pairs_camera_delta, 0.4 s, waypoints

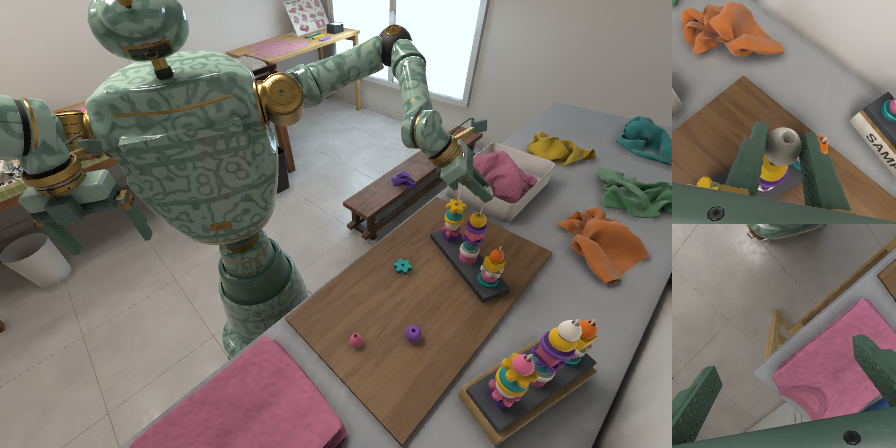R -393 27 555, 9 72 68, 97 -21 10, 110. L 339 -73 725, 76 60 25, -30 67 -68, 28. Base. Camera 733, -9 -73 -68

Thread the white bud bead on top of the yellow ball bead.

R: position x=+0 y=+0 z=+0 | L: position x=+2 y=+15 z=+14 rotation rx=+0.0 ry=+0.1 rz=+0.0 grip=-10 | base forward=+0 left=+0 turn_left=+0.0
